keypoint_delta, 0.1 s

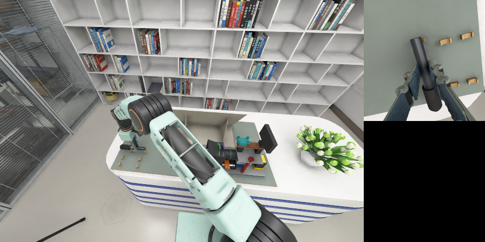R -287 719 480, 0 100 0, -10 0 -99, 20. Base. Camera 786, 0 72 70, 100 0 0

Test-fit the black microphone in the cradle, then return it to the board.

R500500500497500490500500512 B500500500
